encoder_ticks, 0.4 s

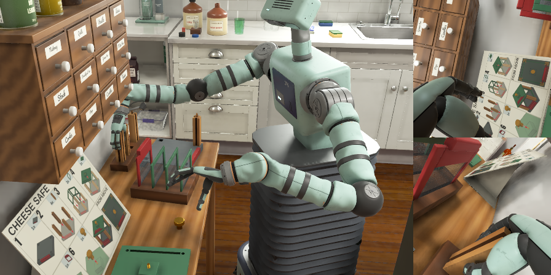R joints 72 18 7 38 73 -97 -31, 690 -174 839, 0 0 -100, 48 88 0, 26, tips 13 20 105, 17 58 106, 4 59 106. L joints 9 61 4 122 48 -40 6, 543 351 939, 69 15 -71, -64 58 -50, 81, tips 13 10 103, 18 -89 104, 3 -90 105. Torso joints 193. Base. Camera 712 1263 1583, -22 -86 -45, -97 24 0
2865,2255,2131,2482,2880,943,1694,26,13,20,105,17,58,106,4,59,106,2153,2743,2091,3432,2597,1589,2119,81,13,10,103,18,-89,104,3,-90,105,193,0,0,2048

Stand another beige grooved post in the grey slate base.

2865,2255,2131,2486,2880,939,1698,7,18,60,85,17,29,93,3,44,99,2153,2743,2091,3432,2597,1589,2119,81,13,10,103,18,-89,104,3,-89,105,193,0,0,2048
